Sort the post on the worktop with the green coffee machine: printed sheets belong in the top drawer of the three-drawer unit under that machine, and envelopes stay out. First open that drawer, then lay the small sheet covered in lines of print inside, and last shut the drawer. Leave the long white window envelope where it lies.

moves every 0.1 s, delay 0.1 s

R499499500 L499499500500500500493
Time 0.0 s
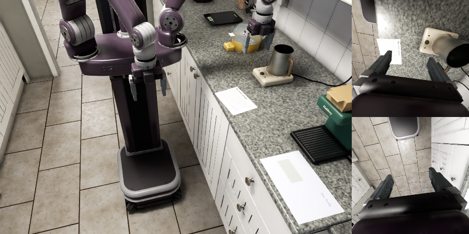C544 R474650433500600501597500524094e434546464 L584644499500600500597500524094e532540506

R493499499 L496501495500501498500
R484500497 L491503486499503496480
R472500494 L484507474498507492500
R461499490 L477511461497510489477
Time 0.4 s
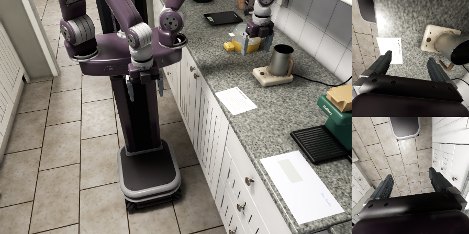C544 R470650432500600501597500524094e432545464 L582645495503600499598497521091e530540505

R453499488 L474513453495512487500
R450500488 L473514450493513486500
R451500489 L475514451492514486500
R452499489 L476513452492514487500
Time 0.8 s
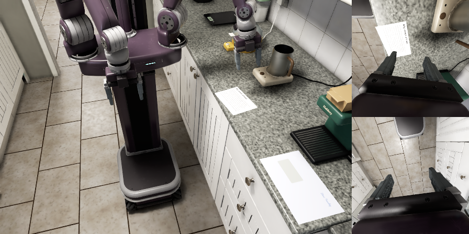C544 R452650427501600501597499524094e423543464 L571651476521597490598479505071e523538499

R452499489e488497500 L478512454491514488500e491508484
R452499488 L478511453491514489500
R451500488 L477511452490515489500
R450499488 L478510453490515489500
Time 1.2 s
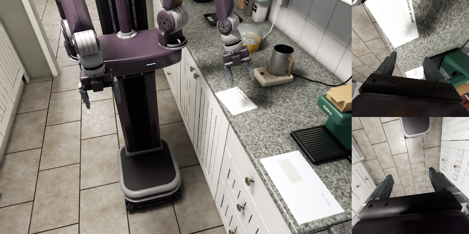C544 R432650422501600501597499524094e415541464 L563656458534591474592463490071e521541493

R451500488 L481510456490515489500
R451500489 L484509459490515489500
R451500489 L485509460490515489500
R452499489 L486509462491515489500
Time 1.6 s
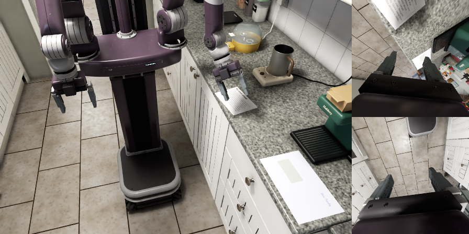C544 R413650417501600501597499524094e407540463 L556661440540580455581447477071e521547481

R451499488 L487509463491515488500
R451499488500500502500 L489508464491514487500
R458500490 L490508463492512486500
R467500493 L491509462495509484500
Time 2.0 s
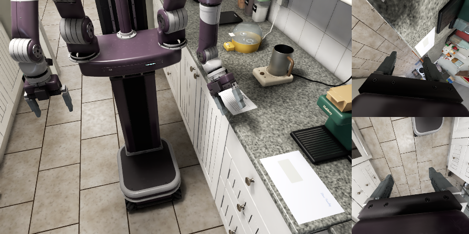C544 R393650412501600501597499524094e400541459 L551665425542567438565431470071e522556470

R480499496 L494510463500504483500
R491499499 L497510466504498483500
L500510469506494483500
L501509472507492483500
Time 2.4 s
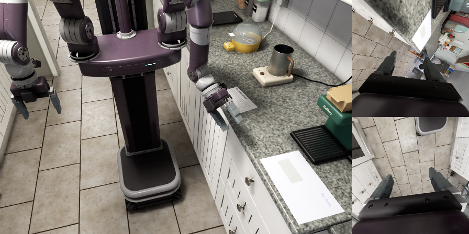C544 R386650411500600501597500524094e397542457 L549669409554556438546418466071e516567456

L503508472508492482500
R500499501 L504508474508492483500
L506507476508492483500
L508506478507492483500
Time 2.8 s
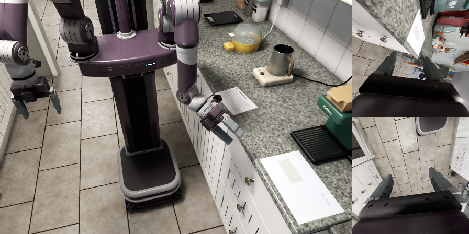C544 R386650411500600501597500524094e397542457 L551673398574546451529412461071e506578445

L509505480507492484500
L510505482506493485500
L507503488505495489500
Re500499499 L503501496e498515500
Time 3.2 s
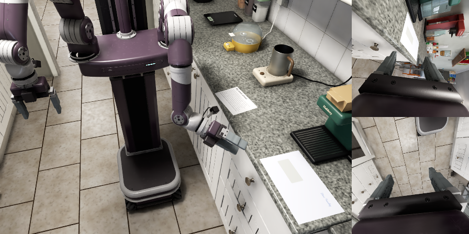C544 R386650411500600501597500524094e397542457 L554675389587532463514412455071e501591438

L501500500
hold
hold
hold
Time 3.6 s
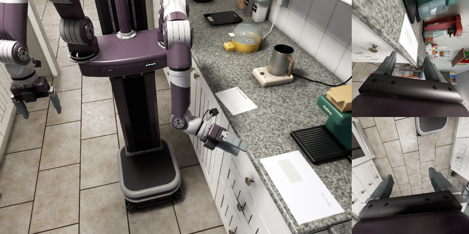C544 R386650411500600501597500524094e397542457 L555675389588531464512412454071e501594438

hold
R501499501 L501499502
R501498502
hold
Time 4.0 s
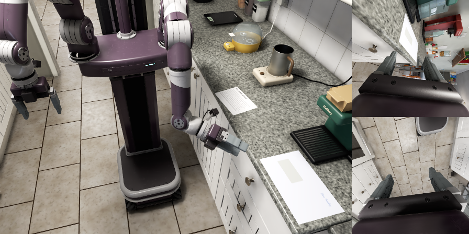C544 R386650411500600501597500524094e397542457 L555675389588531464512412454071e501594438

hold
hold
R500500501
R500503501 L500502501
R500508501e500511501 L500508501
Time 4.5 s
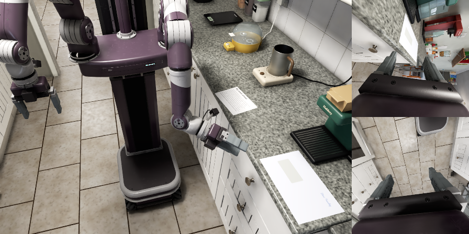C544 R386650411500600501597500524094e397542457 L555675389588531464512412454071e501594438

R500514501 L500514501
R500519501e500521500 L500520501e500521499
R501523501e500523499 L501523501e500525499
R501526502e500527500 L500527502e500528500
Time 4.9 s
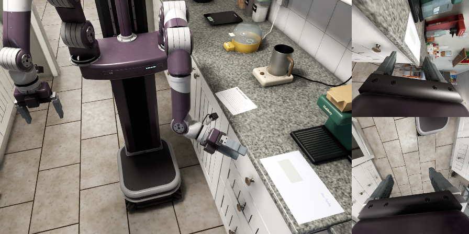C544 R386657411500600501597500524094e397547457 L555682389588531464512412454071e501600437

R500523501e500524500 L500523501e500525500
R500523501e500524499 L500523501e500524500
R500522501e500524500 L500522501e500524500
R500522501e500523500 L500522501e500523500
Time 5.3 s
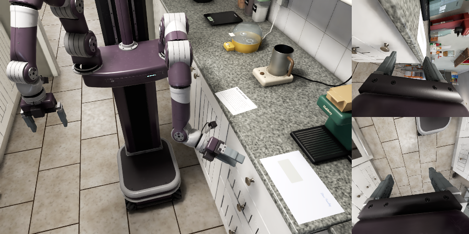C544 R386668411500600501597500524094e397558457 L555693389588531464512412454071e501611437

R500521501e500522500 L500521501e500522500
R500522501e500523499 L501522501e500523499
R501521501e500522500 L501521501e500523500
R501520501e500522500 L500521501e500522500
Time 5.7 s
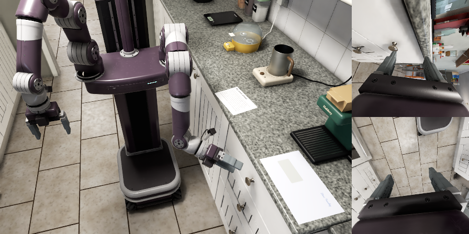C544 R386677411500600501597500524094e397568457 L555703389588531464512412454071e501620437

R500521502e500522500 L500520501e500522500
R500522501e500522499 L500521501e500523500
R500520501e500522500 L500520501e500522500
R500520501e500522500 L500520501e500522500
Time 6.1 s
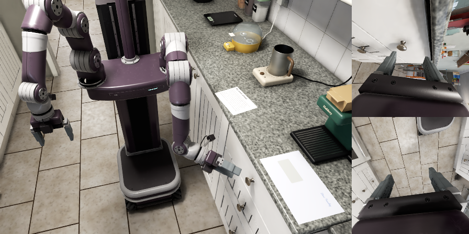C544 R387687411500600501597500524094e397577457 L555712389588531464512412454071e501629437

R500521501e500522500 L500521501e500522500
R500520501e500522500 L501520501e500522500
R500517501e501520502 L500517501e500519500
R500511501e501516503 L500512501e500513501
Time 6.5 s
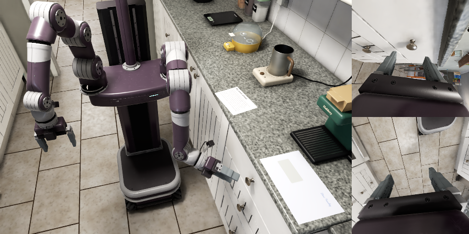C544 R386695411500600501597500524094e397586457 L555720389588531464512412454071e501638437

R501505501e501509502 L500505501
hold
hold
R500500501
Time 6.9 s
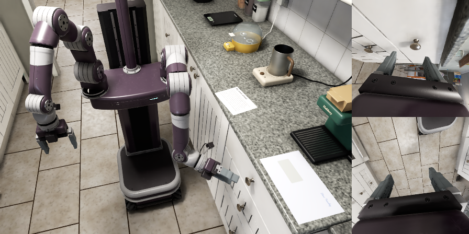C544 R387697411500600501597500524094e397590458 L555722389588531464512412454071e501642438

hold
L501500501500500500496
L506498501
L513497501500500500495
L519495500
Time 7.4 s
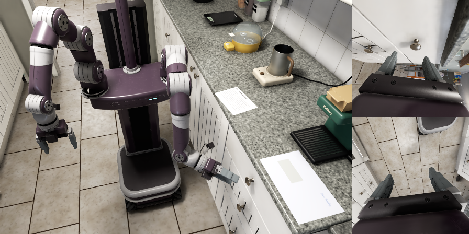C544 R387698411500600501597500524094e397590458 L556722389588531464512412454067e502642438

L524495500
L523497499
L519501498
L514503497
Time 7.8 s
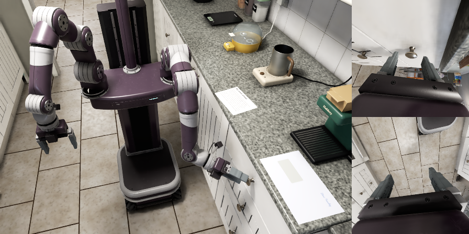C544 R387698411500600501597500524094e397590458 L564721388588531464512412454062e508641439

L512503496
L508502498
L504500500
hold
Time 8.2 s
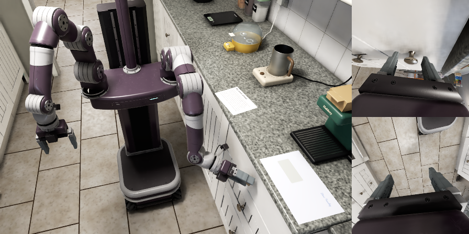C544 R387698411500600501597500524094e397590458 L570723387588531464512412454062e511643438

L500499501499500500460
L500499501499500500460
L500499501500500500460
L500500501500500500490
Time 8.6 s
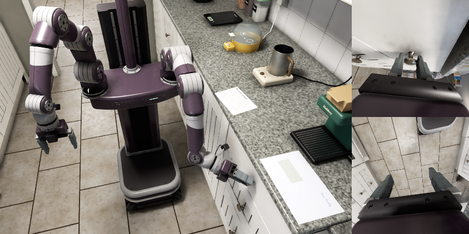C544 R387698411500600501597500524094e397590458 L570722387588531464512412454034e511643438

L500500501500500500490
L500500501500500500490
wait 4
L496500500
L492500499
L488500498
L484500497
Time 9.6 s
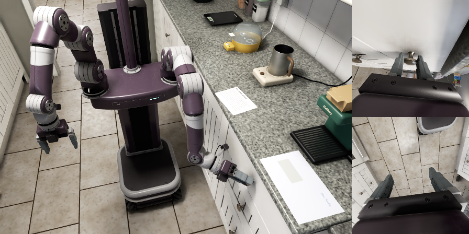C544 R387697411500600501597500524094e397590458 L570722386588530464512412455035e511643438

L478500495
L470500493
L458500489
L450500487
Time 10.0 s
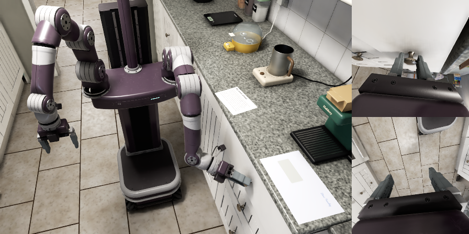C544 R388697411499600501597501524094e397590458 L565722385589530465512412454035e508644438

L452500487
L457500487500502501500
L457500487
R501499501 L454500486
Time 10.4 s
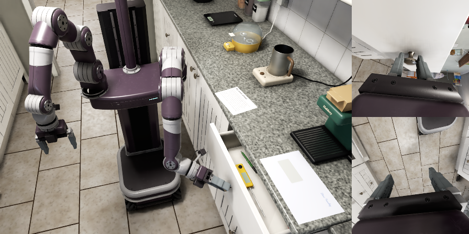C544 R387698411500600501597500524094e397590458 L545722380589530466512412454035e495645436

L451500485
L449500485
L450500484
R500499501 L451500484
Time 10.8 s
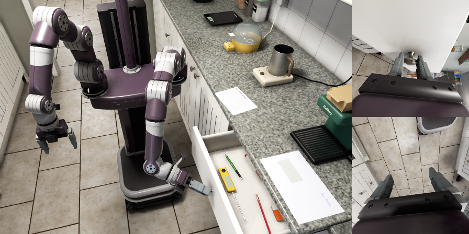C544 R386698411500600501597500524094e397590458 L526722376589530467513412454035e482649435

L452500484
L453500484
L459500486
L466500487
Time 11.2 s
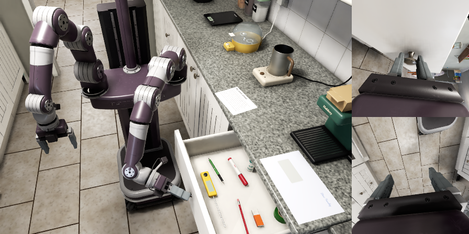C544 R386697411500600501597500524094e397590458 L507722371589530467513412454035e471656436

L475500490
L483500492
L492500494
hold
